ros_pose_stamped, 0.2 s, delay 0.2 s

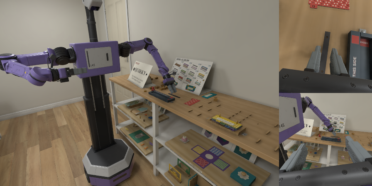R 372 -202 327, -18 98 -7, 95 19 23, 94. L 388 523 37, 62 0 -79, 0 -100 0, 26. Base. Camera 1279 -391 505, -79 50 -35, 55 83 -5
right_pose: {position: {x: 0.3717, y: -0.2020, z: 0.3270}, orientation: {x: -0.401, y: -0.612, z: -0.494, w: 0.470}}
right_gripper: {position: 0.0940}
left_pose: {position: {x: 0.3883, y: 0.5225, z: 0.0368}, orientation: {x: 0.945, y: -0.001, z: 0.327, w: 0.001}}
left_gripper: {position: 0.0258}
base: {forward: 0.0000, left: 0.0000, turn_left: 0.000}

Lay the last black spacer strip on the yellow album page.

right_pose: {position: {x: 0.3713, y: -0.2022, z: 0.3271}, orientation: {x: -0.400, y: -0.612, z: -0.494, w: 0.470}}
left_pose: {position: {x: 0.3978, y: 0.5216, z: 0.0164}, orientation: {x: 0.945, y: -0.001, z: 0.327, w: 0.000}}
base: {forward: -0.0002, left: 0.0000, turn_left: 0.000}
